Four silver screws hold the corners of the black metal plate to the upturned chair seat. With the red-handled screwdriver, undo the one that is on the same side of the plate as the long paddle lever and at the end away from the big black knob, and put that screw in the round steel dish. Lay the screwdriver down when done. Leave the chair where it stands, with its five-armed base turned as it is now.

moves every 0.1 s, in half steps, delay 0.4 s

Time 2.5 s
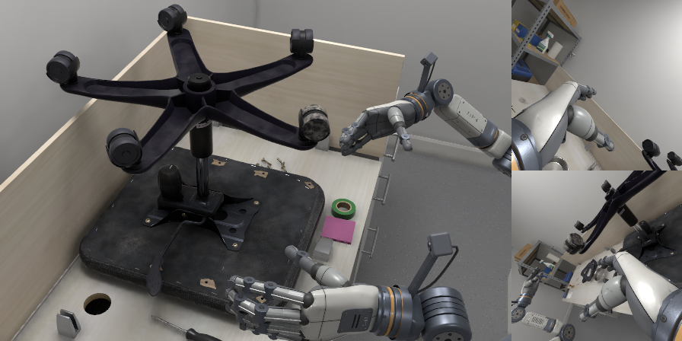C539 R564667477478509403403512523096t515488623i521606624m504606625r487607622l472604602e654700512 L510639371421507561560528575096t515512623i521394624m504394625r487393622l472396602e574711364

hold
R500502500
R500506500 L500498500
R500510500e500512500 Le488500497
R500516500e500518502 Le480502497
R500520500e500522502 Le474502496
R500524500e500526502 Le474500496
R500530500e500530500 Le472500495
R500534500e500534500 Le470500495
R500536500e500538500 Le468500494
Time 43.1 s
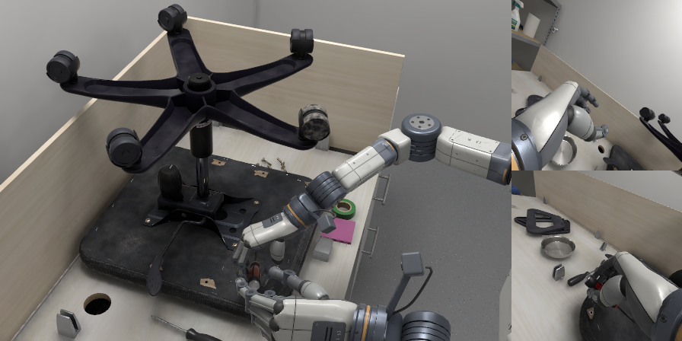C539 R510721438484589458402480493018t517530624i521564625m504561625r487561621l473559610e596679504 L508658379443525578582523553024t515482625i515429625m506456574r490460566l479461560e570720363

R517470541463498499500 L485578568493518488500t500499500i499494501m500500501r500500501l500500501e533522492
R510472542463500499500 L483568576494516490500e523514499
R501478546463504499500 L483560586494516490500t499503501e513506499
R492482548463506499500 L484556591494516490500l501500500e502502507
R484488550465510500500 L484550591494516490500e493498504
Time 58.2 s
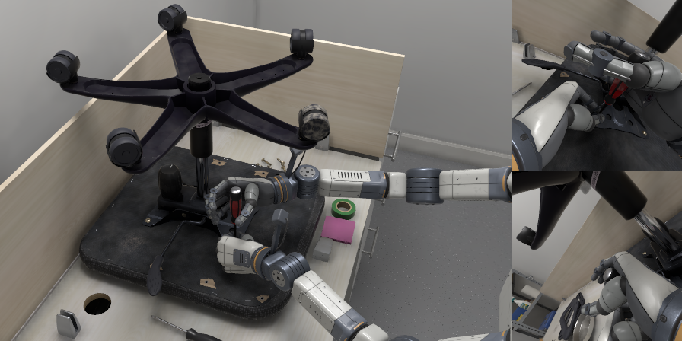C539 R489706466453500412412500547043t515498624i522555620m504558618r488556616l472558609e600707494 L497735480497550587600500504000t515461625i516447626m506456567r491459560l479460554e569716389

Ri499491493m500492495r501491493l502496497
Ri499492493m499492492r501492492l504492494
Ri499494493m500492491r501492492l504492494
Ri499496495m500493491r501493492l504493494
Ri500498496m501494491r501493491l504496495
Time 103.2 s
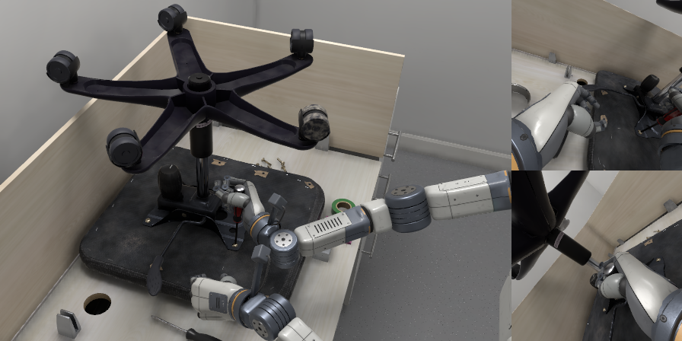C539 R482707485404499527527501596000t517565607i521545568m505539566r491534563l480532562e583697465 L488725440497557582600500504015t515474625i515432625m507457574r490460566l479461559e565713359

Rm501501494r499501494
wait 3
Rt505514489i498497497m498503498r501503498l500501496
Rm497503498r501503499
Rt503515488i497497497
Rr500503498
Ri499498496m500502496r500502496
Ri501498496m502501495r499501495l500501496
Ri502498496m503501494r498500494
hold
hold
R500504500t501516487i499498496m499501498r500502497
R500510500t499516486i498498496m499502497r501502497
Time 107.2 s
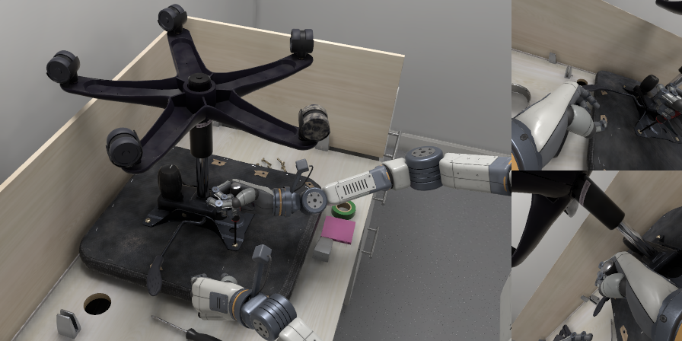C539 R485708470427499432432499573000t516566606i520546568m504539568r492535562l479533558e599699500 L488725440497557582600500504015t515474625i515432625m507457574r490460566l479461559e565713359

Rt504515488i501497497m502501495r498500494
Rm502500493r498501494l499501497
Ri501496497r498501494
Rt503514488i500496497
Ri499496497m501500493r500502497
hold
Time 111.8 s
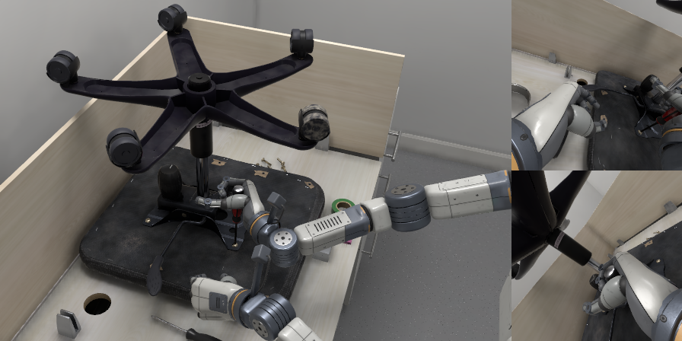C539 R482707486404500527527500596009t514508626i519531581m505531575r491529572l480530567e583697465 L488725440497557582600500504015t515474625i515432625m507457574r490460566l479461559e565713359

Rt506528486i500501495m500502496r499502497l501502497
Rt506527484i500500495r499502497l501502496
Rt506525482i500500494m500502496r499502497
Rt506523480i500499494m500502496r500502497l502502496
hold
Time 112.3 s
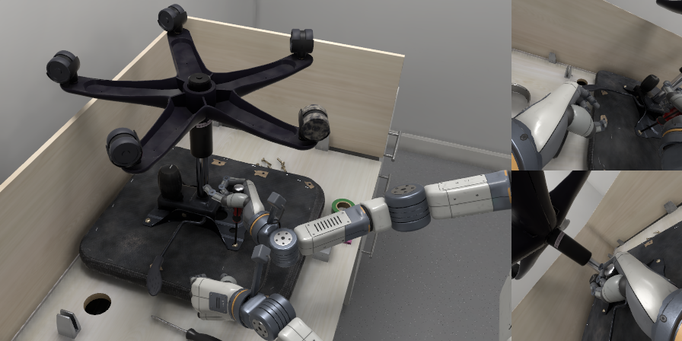C539 R482707486404500527527500596000t517547619i519536576m505536570r491531565l481532561e583697466 L488725440497557582600500504015t515474625i515432625m507457574r490460566l479461559e565713359

Rt502507498i500499496m500502497r499502497l499502498
Rt504516489i500500494m500502496r499502497l498501498
Rt503517488
Ri500500494m500501495r499502497l498501497
Ri500499494m500501495l498500496
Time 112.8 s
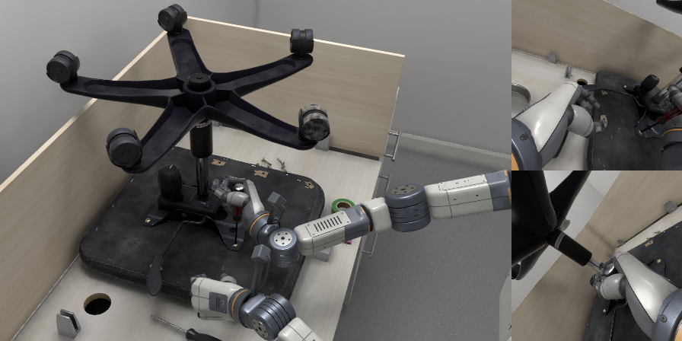C539 R482707486404499527527500596000t518560609i520540572m505538567r491533563l480533561e583697465 L488725440497557582600500504015t515474625i515432625m507457574r490460566l479461559e565713359

Rt503515489i499499494m500501495r499502497l499500495
Rm500501494l501501495
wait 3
R502504499
R502510499
R500514500t501515489m500503498r500503498l500502498
R500520500t500515489m500503499l501503498
R502524500t499516488r501503498
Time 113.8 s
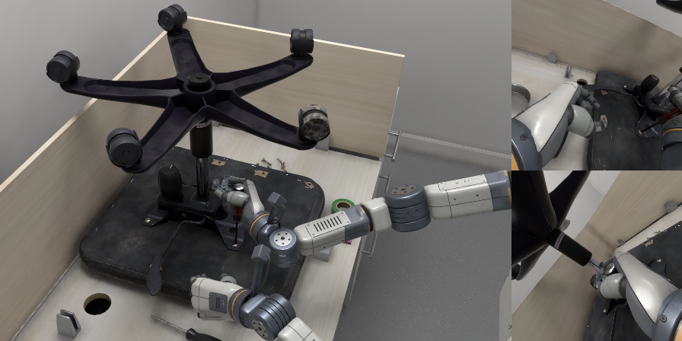C539 R482706486404499527527500596000t518563607i520542570m505538566r490534562l479532559e583697465 L488725440497557582600500504015t515474625i515432625m507457574r490460566l479461559e565713359

R502526500m500503498r500502497l502503497
R501526502t499515488m500502497r500502496
Rm500502496l501501495
hold
hold
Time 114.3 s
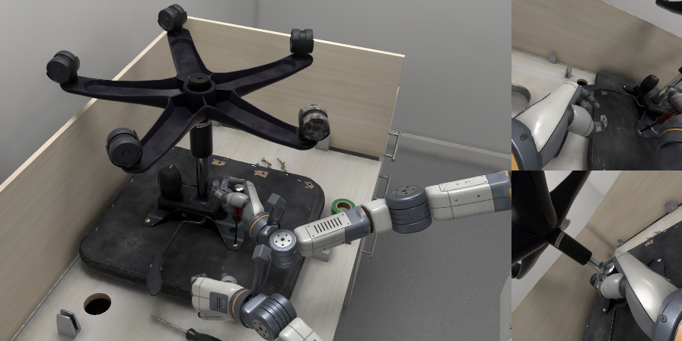C539 R482707485404500527527499596000t517564607i520543570m505539566r491535562l480533560e583697464 L488725440497557582600500504015t515474625i515432625m507457574r490460566l479461559e565713359

R506526501500496502500
R503526495500482502500
R504528493500476502500
R503528495500484502500
Rt504514490r498502497l499501497
Rt506514490m501501495l498500496
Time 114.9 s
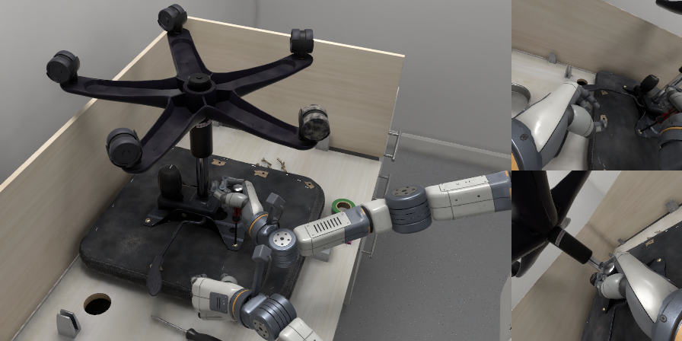C539 R481707485403500525525499597000t517564607i520543570m505539566r491534562l480533560e583697465 L488725440497557582600500504015t515474625i515432625m507457574r490460566l479461559e565713359

Rt506514490m501501494r497501496l498500495
R502526499498492501500t507514489m501500493r497501495l498499494
R502526492498478501500t506514489r498501494l499500494
R502528490498472501500t505515489m500500493r500501493
R504526493500480502500
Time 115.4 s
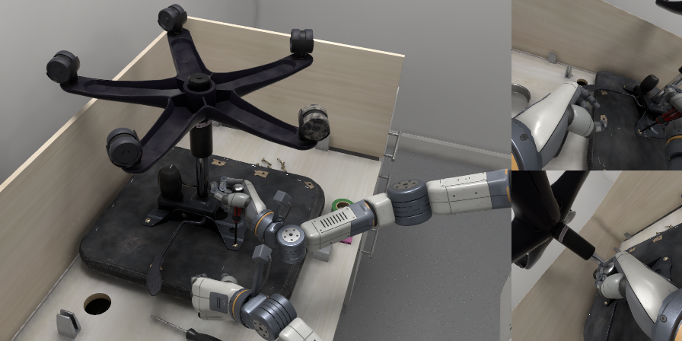C539 R481707483401500515515499599000t519564607i520543570m506540566r490535563l479533561e585700473 L488725440497557582600500504015t515474625i515432625m507457574r490460566l479461559e565713359

Rt499516488m499502497r502502497
Rm498503498r502503497
R502526499t501516488m497503498r502503497
Rt502516489m497502497r502502495
Rm498502495r500501494
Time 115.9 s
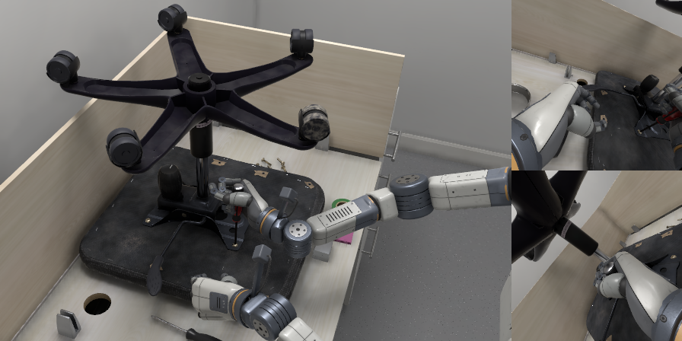C539 R481707482400500502502499600000t519564608i521544569m506539565r490534562l479532560e588701479 L488725440497557582600500504015t515474625i515432625m507457574r490460566l479461559e565713359

R503526497496492499500t502516488m500501494r499500493
R504528491496478499500
R505528489498470501500
hold
R505528497
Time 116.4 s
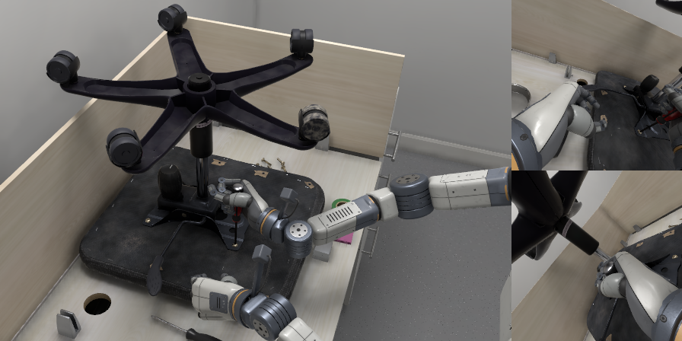C539 R481708481400500501501498600000t516565608i520544569m503540566r492535563l479532560e588702480 L488725440497557582600500504015t515474625i515432625m507457574r490460566l479461559e565713359

R505528497499494498500t503516488m502501497r499502496
R504528499m503501496r498501496
Rm503501495r498501495
Rt504512492i501499495m502501494r498500494l501502497
Rt507518485m501500493r499500493l501502496
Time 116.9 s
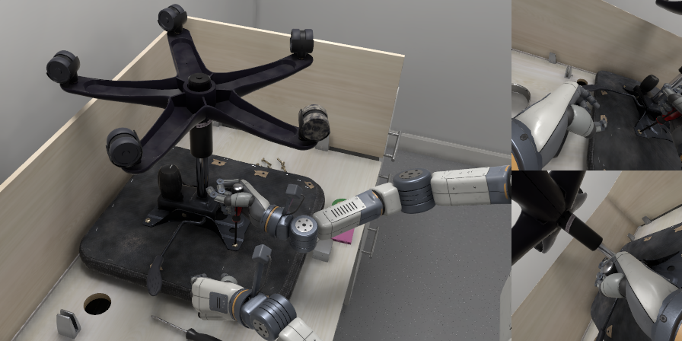C539 R481708479401499488488498599000t516565609i520544569m504540566r491535563l479532561e591702485 L488725440497557582600500504015t515474625i515432625m507457574r490460566l479461559e565713359

Rt506518485
Rt504518485m499500493r500500493
Rt504517486m498500493
Rm497500493r501500493
Rt505517486
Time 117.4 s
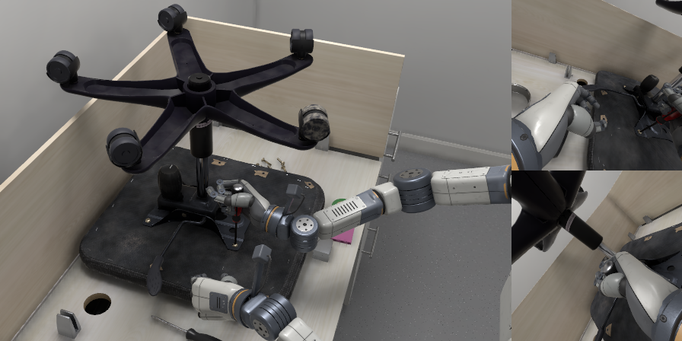C539 R481708479401499487487498599000t519566608i522546569m506540566r490534563l480533562e591702485 L488725440497557582600500504015t515474625i515432625m507457574r490460566l479461559e565713359

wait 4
R506528501
R508530502
R510532502
R510532500496492499500
R508532494496478499500
R507532489499466498500
R509534488499460498500
R511532488499458498500
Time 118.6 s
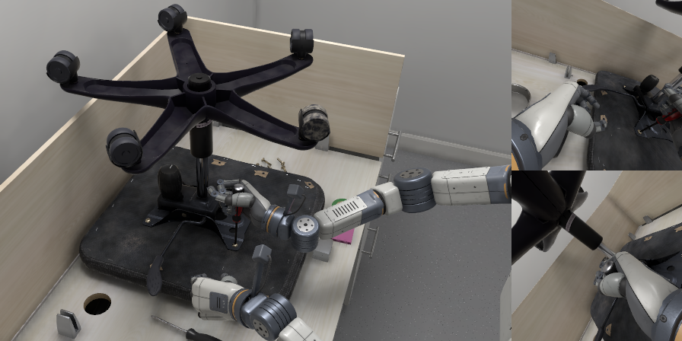C539 R481708479401499487487498599000t519566608i522546569m504539565r491534563l480533562e592703486 L488725440497557582600500504015t515474625i515432625m507457574r490460566l479461559e565713359

R513532489499456498500
R511530488498458500500t500517485m502500497r499504500
R512530486498458500500m503501496r498505502
R513530491498464500500t500517485m503501494r497504502l501501497
R511528497499478498500r497505502l501502498
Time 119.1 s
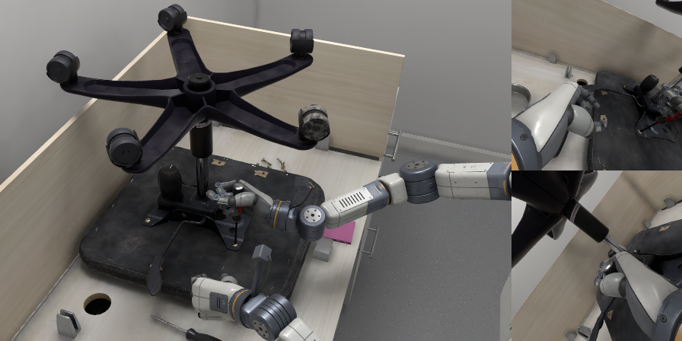C539 R483709475409499459459499591000t519567608i522547568m504540566r492533559l480533561e598702496 L488725440497557582600500504015t515474625i515432625m507457574r490460566l479461559e565713359

R509528496t501517486
Rm499500493r498504500l502502497
hold
hold
R509528498t499518485m499497495r501501495
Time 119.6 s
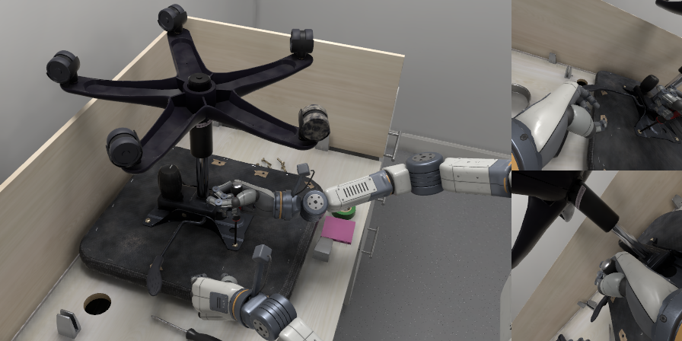C539 R484709472422499438438499578000t517567607i522547568m507543568r490535562l480534559e600701499 L488725440497557582600500504015t515474625i515432625m507457574r490460566l479461559e565713359

R506530499498500501500r502501494
R505530505498514501500m498497495r503501494l503502497
R504530509498528500500t499518484r502501494
R501532513498532500500m499498494l502503497
R501530515498536501500m500500493r499502496
R502530517498538501500
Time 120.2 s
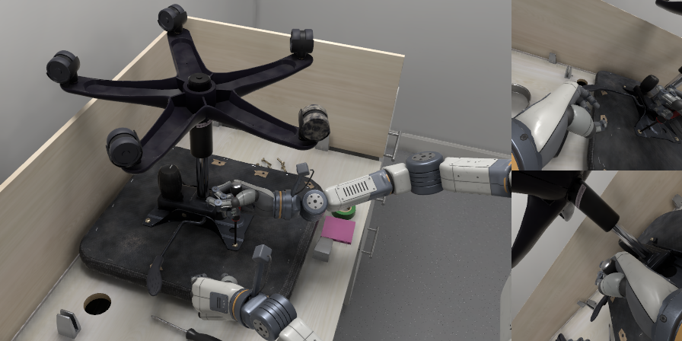C539 R484709472421499438438499579000t516567607i522548568m505543569r491535561l480534558e600701498 L488725440497557582600500504015t515474625i515432625m507457574r490460566l479461559e565713359

R502532517496534499500t501517485m501499496r497504501
R503532515t500518484m502500494r496504502
R505532512t499518484m503500494
R506532510499508498500r496505503
hold
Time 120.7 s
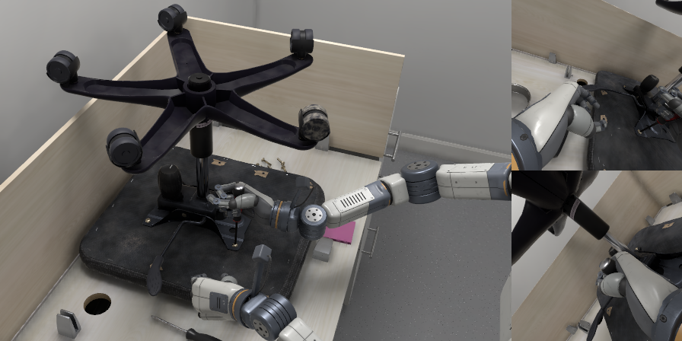C539 R483710475407498463463498593000t515568607i522547568m504541567r493533558l482534557e597704493 L488725440497557582600500504015t515474625i515432625m507457574r490460566l479461559e565713359

hold
Rt487488508i500499503m501499504r499500508l501501506
Rt483475512m501501507
Rt483476510i500499504m501501507r500501508l502502507
Rt490474507i500499504m501502508r500500506l502502507
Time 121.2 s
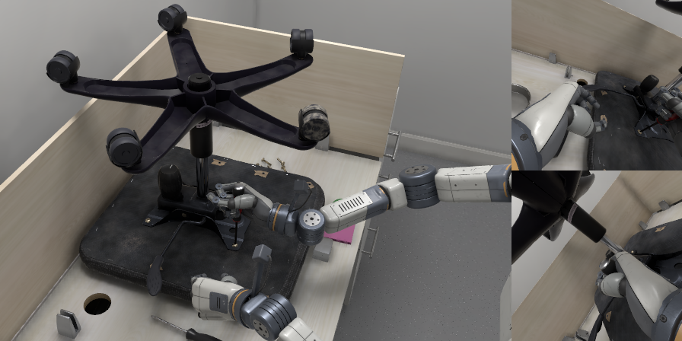C539 R482710476405499469469499595000t516567607i522547568m506541567r491533559l481533557e596704491 L488725440497557582600500504015t515474625i515432625m507457574r490460566l479461559e565713359

Rt503468507i500497502m500499505r500499504
Rt503467505i500496500m499497502r500498502l501500504
Rt505471502i499495499m499496500r500497502l501499502
Rt507478500i499495499m499496501r500498503l501498502
Rt507485499i499495499m499497501r500499503
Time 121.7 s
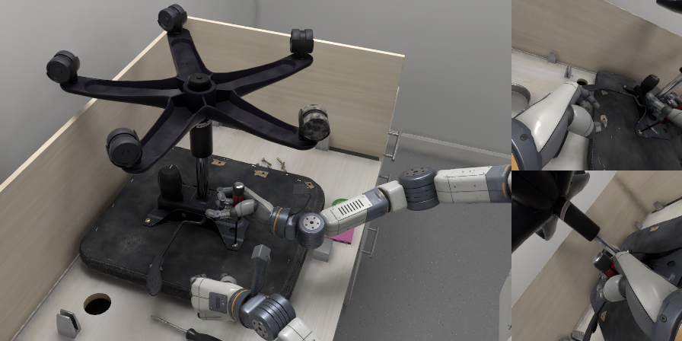C539 R483714477404500472472500596000t501538621i522545574m507541576r491534571l481534568e596706490 L488725440497557582600500504015t515474625i515432625m507457574r490460566l479461559e565713359

Rt507491499i499496500m500497502r500499504l501499502
Ri499497501m500498503l501500501
Rt503499500i500497502m500498503
R500500498500498500500t502500500i500498502m500499503
R501498496500492500500i500498502 L499492504508504500500
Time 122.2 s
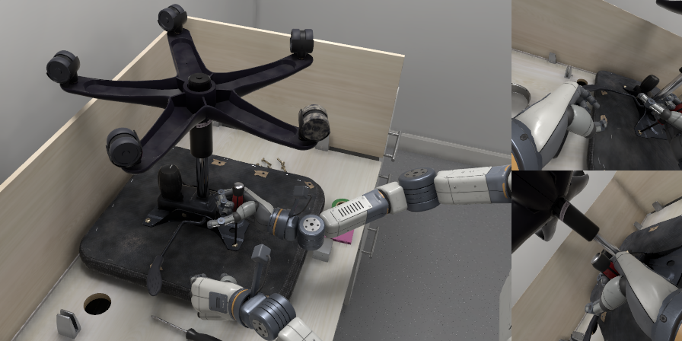C539 R483714477404499472472500596022t511499625i521538573m506536578r491531575l480532572e596706490 L488725440497557582600500504015t515474625i515432625m507457574r490460566l479461559e565713359

R501496494500482500500i500498503 L500482508517508498500
R502492490500472500500i500499503 L499474512523510497500
R503490486500464500500t500501500i500499503 L501468515529512499500
R504488484500462500500t500499500i499499503 L500464516532514497500
R505488487500462500500t500500501i499499503 L498464518532514497500
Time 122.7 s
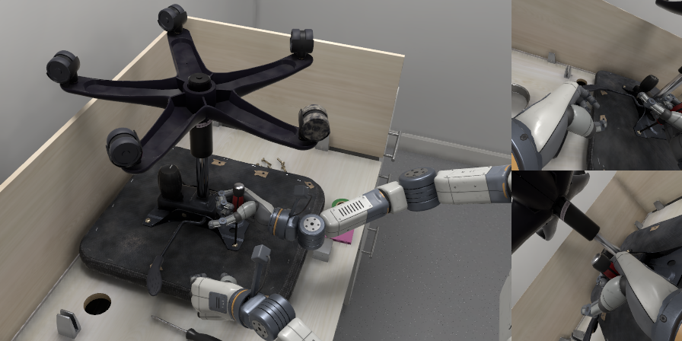C539 R483713476405499468468500595021t515497624i520534576m506534582r491530578l480532573e597705492 L488724441499554584600499502015t515474625i515432625m507457574r490460566l479461559e564713359

R505490487500464500500i500499503 L498466516532514497500
R507492489500468500500t500501500 L501470515530512497500
R504490484500472500500e511536480 L499474512523510497500
R503494488500480498500i500500501e510556457 L500482510516508500500
R504504499500486498500t500499500e508554452 L501486506512506501500
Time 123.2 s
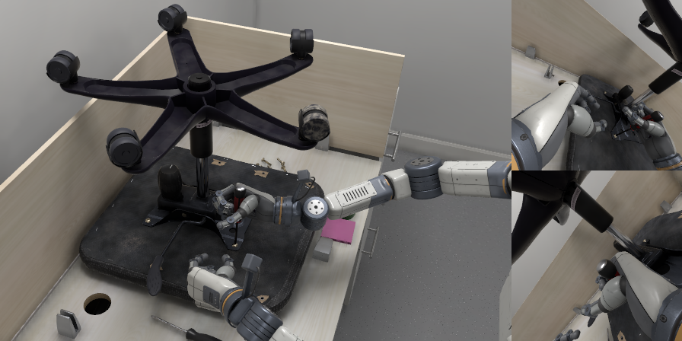C539 R485710472421499439439500579021t515496625i519532581m506534582r491530578l480532573e601703498 L488714446511530595599498489015t515474625i515432625m507457574r490460566l479461559e563713363

R505506503502488499500t500499500 L501488506511504498500
R506498499502486500500t500501500 L500488508511504498500
R505494497500486500500t500501500 L501488506511504498500
R503496495500484500500 L499488506513506499500
R504494493500478500500t500499500 L500486508513506499500
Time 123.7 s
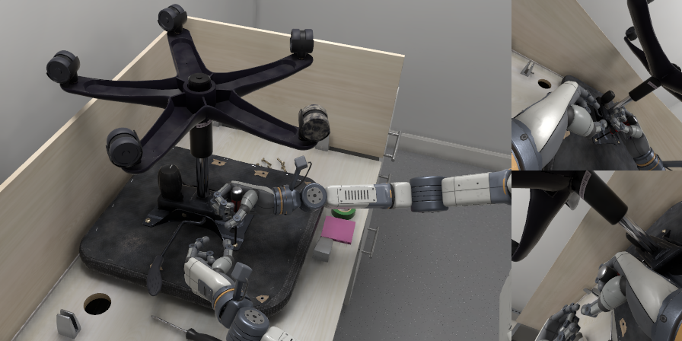C539 R486709469434499425425501566020t515497624i520531583m506534582r491530578l480532573e603713491 L488708448519513597598499481015t515474625i515432625m507457574r490460566l479461559e563713368

R506494493500478500500t500499500 L501490506511504498500
R505494495500484500500t500500499
R503496497500490500500t500501500
hold
Rt500499500
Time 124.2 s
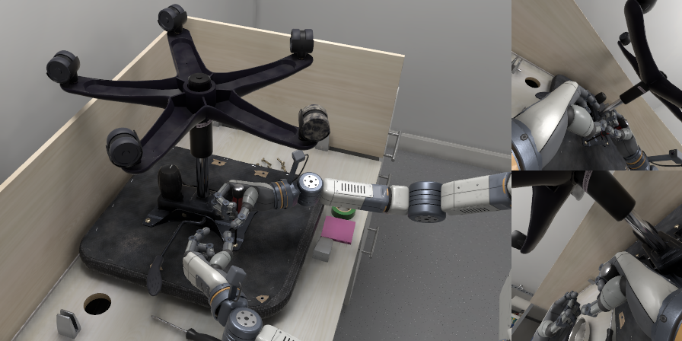C539 R488708467448500415415500552020t515497625i520531583m506534582r491530578l480532573e600713488 L488704450524501597597500476015t515474625i515432625m507457574r490460566l479461559e563712373

Rt500499500 L500500500
Rt500499500
Rt500501500
Rt500501500
hold
R500502500t500499500
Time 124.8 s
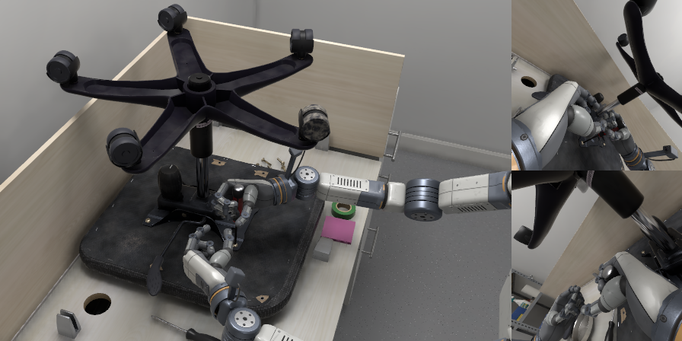C539 R489707467453500412412500547021t515497624i520531583m506534582r491530578l480532573e599711488 L488703450524500597597500476015t515474625i515432625m507457574r490460566l479461559e563712373

R500504500t500499500
R500506500t500499500
R500506500t500501500e501510496 Le497504497
R500504500e500512498
R500504500e500510500
R500506502t500499500e500506500 L500498500
R500508502t500499500e500506500
